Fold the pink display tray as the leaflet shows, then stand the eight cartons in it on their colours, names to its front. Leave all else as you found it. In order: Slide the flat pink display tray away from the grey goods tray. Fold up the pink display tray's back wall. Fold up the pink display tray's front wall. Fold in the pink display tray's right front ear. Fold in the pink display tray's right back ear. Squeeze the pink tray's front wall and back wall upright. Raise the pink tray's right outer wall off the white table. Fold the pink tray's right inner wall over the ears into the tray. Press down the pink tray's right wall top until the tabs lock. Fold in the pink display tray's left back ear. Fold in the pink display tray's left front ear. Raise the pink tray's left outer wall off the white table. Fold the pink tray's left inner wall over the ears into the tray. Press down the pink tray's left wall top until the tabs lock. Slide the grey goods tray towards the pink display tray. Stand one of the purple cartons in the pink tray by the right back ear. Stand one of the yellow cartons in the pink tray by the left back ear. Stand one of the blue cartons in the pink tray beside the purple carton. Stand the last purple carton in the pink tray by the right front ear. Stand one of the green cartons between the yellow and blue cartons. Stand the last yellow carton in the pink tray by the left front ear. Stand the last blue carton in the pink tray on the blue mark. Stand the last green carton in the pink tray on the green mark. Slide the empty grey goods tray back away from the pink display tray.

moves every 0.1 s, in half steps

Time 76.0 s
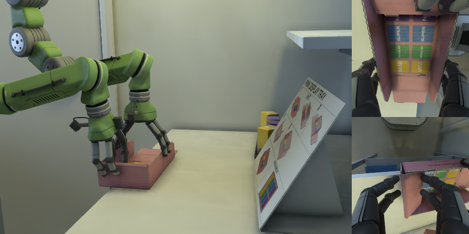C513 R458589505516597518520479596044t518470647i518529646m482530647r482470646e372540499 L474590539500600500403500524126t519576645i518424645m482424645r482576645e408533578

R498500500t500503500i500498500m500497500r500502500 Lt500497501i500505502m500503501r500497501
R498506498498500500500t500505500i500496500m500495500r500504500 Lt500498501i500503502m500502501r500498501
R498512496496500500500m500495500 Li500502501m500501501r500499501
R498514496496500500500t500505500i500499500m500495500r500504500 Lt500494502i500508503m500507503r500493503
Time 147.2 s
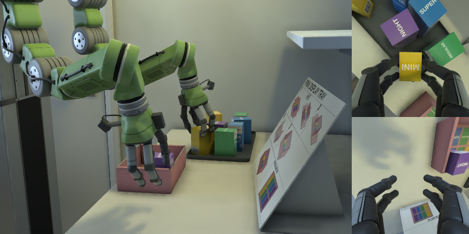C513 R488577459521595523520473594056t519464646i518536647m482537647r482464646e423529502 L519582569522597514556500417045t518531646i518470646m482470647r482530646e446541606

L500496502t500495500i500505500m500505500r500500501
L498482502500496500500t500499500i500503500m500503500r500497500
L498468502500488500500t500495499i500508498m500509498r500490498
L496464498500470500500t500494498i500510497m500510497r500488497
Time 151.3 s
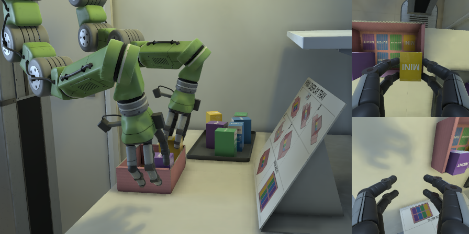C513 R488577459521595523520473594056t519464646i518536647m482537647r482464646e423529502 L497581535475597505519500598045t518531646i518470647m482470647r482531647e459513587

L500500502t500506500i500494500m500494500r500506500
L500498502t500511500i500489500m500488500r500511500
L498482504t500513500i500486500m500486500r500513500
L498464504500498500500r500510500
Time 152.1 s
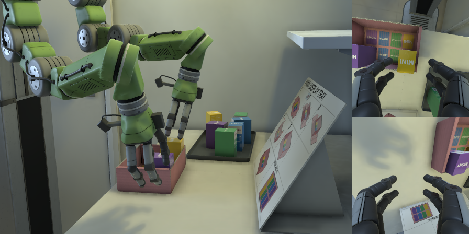C513 R488577459521595523520473594056t519464646i518536647m482537647r482464646e423529502 L501573538476597504507497600075t518546646i518454647m482455647r482545647e460509589

L566482570510452492500
L577482582510446490500e527494531
L581482587510442490500e527496533
L579484590510440488500
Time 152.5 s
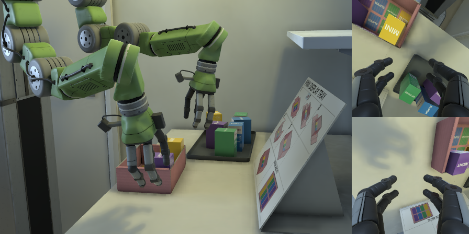C513 R488577459521595523520473594056t519464646i518536647m482537647r482464646e423529502 L517570554481598503468491594076t518546646i518454647m482455647r482545647e464508596

L575484592512430488500
L569488594510422486500
L569494594508422486500
L569506596506424488500
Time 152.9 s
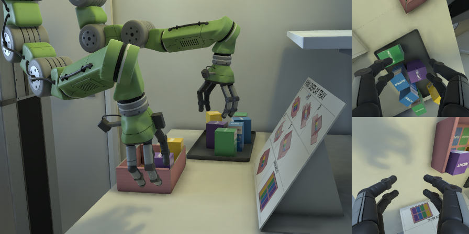C513 R488577459521595523520473594056t519464646i518536647m482537647r482464646e423529502 L534567574489599501422491562076t518546646i518454647m482455647r482545647e469506604

L573512594504432488500
L575516590504440490500
L571518580502448490500
Re502498498 L562520570502452490500e537512525
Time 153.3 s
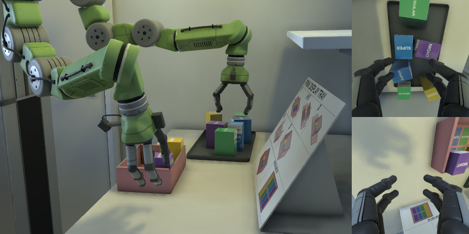C513 R488577459521595523520473594056t519464646i518536647m482537647r482464646e423529502 L550571593496600500402496520076t518546646i518454647m482455647r482545647e477505612

L544518551502460492500
L523514529500470494500
Re502496498 L508506510500484496500e506512504
L500502502
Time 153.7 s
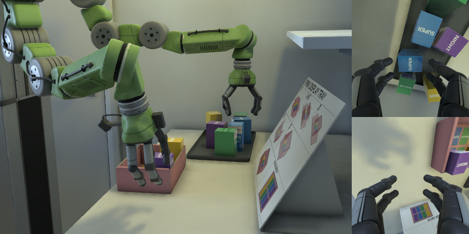C513 R488577459521595523520473594056t519464646i518536647m482537647r482464646e423529502 L557574601499600499400499497076t518546646i518454647m482455647r482545647e481507614

L498498498500500498500
L498498500
hold
hold
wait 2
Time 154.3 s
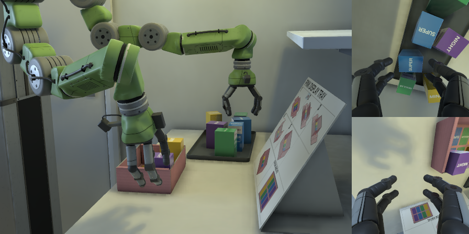C513 R488577459521595523520473594056t519464646i518536647m482537647r482464646e423529502 L557574600500600500400500496076t518546646i518454647m482455647r482545647e481508614

L496500500
hold
hold
hold
L498512500
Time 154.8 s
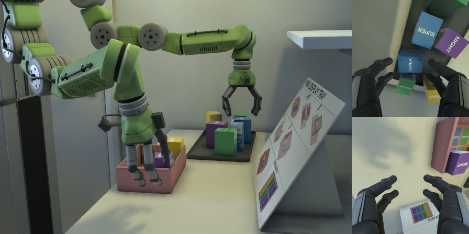C513 R488577459521595523520473594056t519464646i518536647m482537647r482464646e423529502 L557574600500600500400500496076t518546646i518454647m482455647r482545647e480508614

L498528500
L498534500
L498530500
L498516500
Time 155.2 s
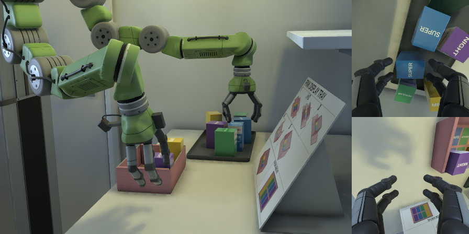C513 R488577459521595523520473594056t519464646i518536647m482537647r482464646e423529502 L557581600500600500400500496076t518546646i518454647m482455647r482545647e481510614

hold
hold
hold
Lt500494500i500506500m500505500r500495500
Lt500488500i500511500m500511500r500489500
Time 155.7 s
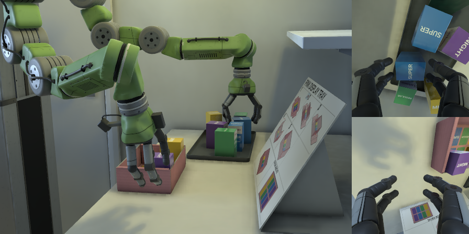C513 R488577459521595523520473594056t519464646i518536647m482537647r482464646e423529502 L557582600500600500400500496076t518546646i518454647m482455647r482545647e481511614

Lt500488500i500512500m500512500r500488500
Lt500497500i500505500m500505500r500495500
Lt500495499i500509499m500508499r500492499
Lt500494499i500510498m500510498r500491498
L496488502
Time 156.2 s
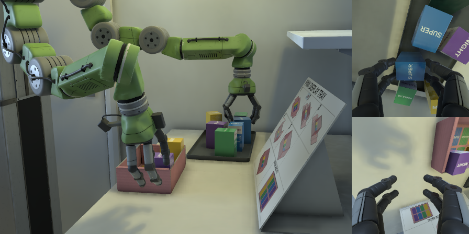C513 R488577459521595523520473594056t519464646i518536647m482537647r482464646e423529502 L557582600500600500400500496058t518537646i518463647m482463647r482537647e481511614

L498470502500502500500
L494446502500506500500i500508499m500508499
L484424501500512500500m500507499r500491499
L466412493500518500500
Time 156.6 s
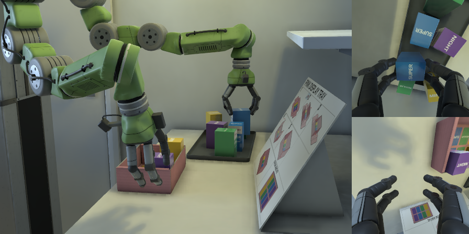C513 R488577459521595523520473594056t519464646i518536647m482537647r482464646e423529502 L555571600500600500400500501057t518537646i518464646m482464646r482537646e479507614

L445408482500522500500
L431416462500520502500
L424432440500514502500
L424454424500508502500e455486475
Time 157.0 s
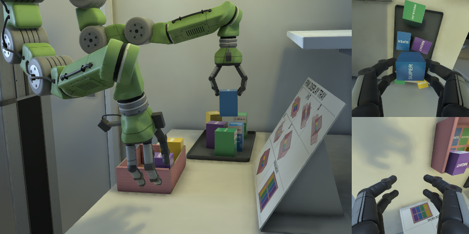C513 R488577460521595523520473594056t519464646i518536647m482537647r482464646e423529502 L542554592501600500401501514057t518537646i518464646m482464646r482537646e468503612

L425470412500506502500e461498471
Re502498498 L427482406e467506469
Re502496500 L429492404500502502500e471508467
Re502494500 L429498402e475508465
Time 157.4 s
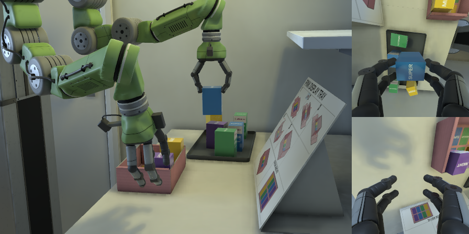C513 R488577459521595523520473594056t519464646i518536647m482537647r482464646e423528502 L527550572501600500401501517057t518537646i518464646m482464646r482537646e459504606

L431502400500502502500e479502463
L433504400e483500463
L435506402
L435510402
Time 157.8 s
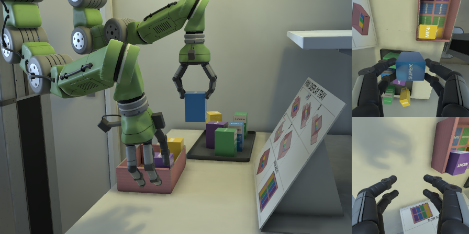C513 R488577459521595523520473594056t519464646i518536647m482537647r482464646e423528502 L513551550500600501402500518057t518537646i518464646m482464646r482537646e454504598

L437510402
L437510402
L437510402
L441512408498502500500
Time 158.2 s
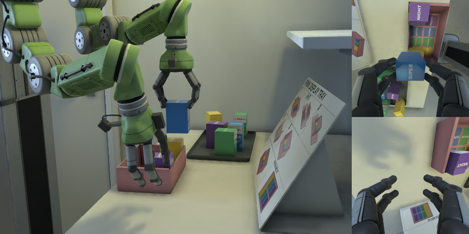C513 R488577459521595523520473594056t519464646i518536647m482537647r482464646e423528502 L499553528500600501402500518057t518537646i518464646m482464646r482537646e451502588

L447514418
L458514435
L471510457
L483508477
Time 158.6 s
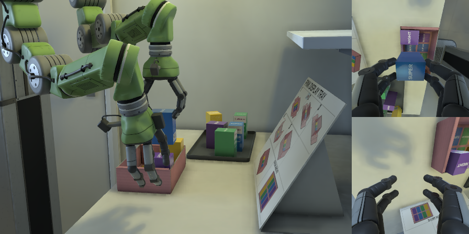C513 R488577459521595523520473594056t519464646i518536647m482537647r482464646e423528502 L490556513500600501402500519057t518537646i518464646m482464646r482537646e450501579

Re502498498 Le502510492
L498500502
hold
hold
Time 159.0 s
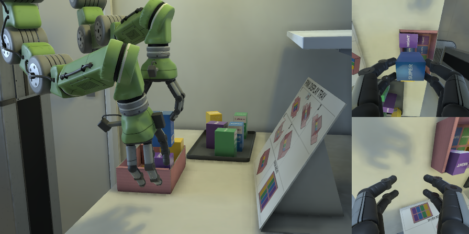C513 R488577459521595523520473594056t519464646i518536647m482537647r482464646e423528502 L489557512500600500402500519057t518537646i518464646m482464646r482537646e450502578

hold
hold
L500498504
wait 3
L496500502500502500500
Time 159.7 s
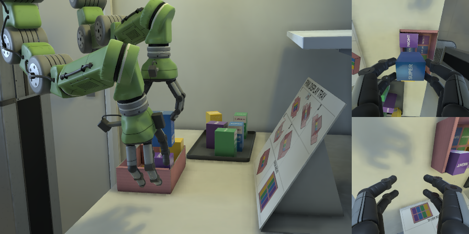C513 R488577459521595523520473594056t519464646i518536647m482537647r482464646e423528502 L490557512500600500402500519057t518537646i518464646m482464646r482537646e450502578

L494506502
L496520502
L498536502
L498550502
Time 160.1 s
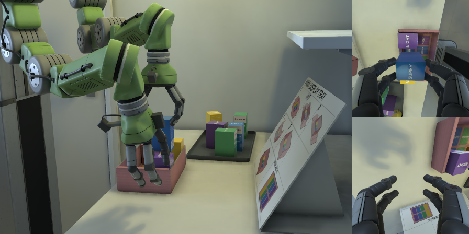C513 R488577459521595523520473594056t519464646i518536647m482537647r482464646e423528502 L489562512500600501402500520057t518537646i518464646m482464646r482537646e450504578

L498558500
L500564496
L504564494
L506554494
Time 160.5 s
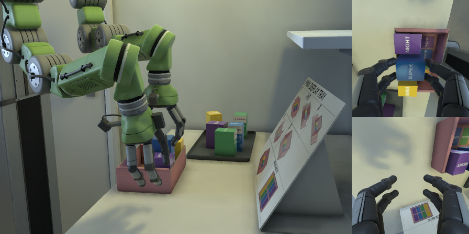C513 R488577459521595523520473594056t519464646i518536647m482537647r482464646e423528502 L490576511500600501402499520057t518537646i518464646m482464646r482537646e450510577

L504540496
L500520498
hold
hold
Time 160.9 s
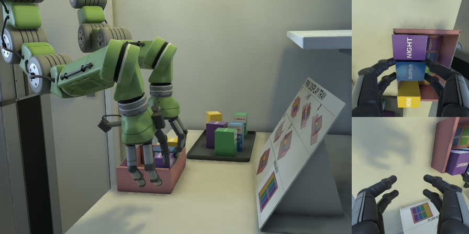C513 R488577459521595523520473594056t519464646i518536647m482537647r482464646e423528502 L490581510500600500402500520057t518537646i518464646m482464646r482537646e451512576

hold
Lt500495499i500506499m500506499r500493499
L500500502t500498500i500502500m500502500r500498500
Lt500501500i500499500m500499500r500501500
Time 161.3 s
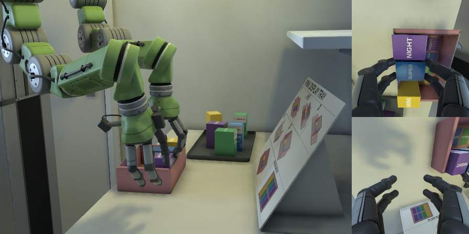C513 R488577459521595523520473594056t519464646i518536647m482537647r482464646e423528502 L490581510500600500402500520058t518537646i518463646m482463646r482537647e451512576

L498500504t500502500i500499500m500499500r500502500
L498500504t500502500i500498500m500498500r500502500
L498500502t500502500i500498500m500498500r500502500
L498500502t500504500i500496500m500496500r500504500
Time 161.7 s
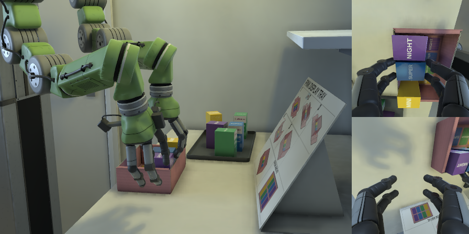C513 R488577459521595523520473594056t519464646i518536647m482537647r482464646e423528502 L490582510500600500402500520062t518539646i518461646m482461646r482540647e451512576

L498498502r500503500
L498482502
L500466504
L504466512500492500500m500499500
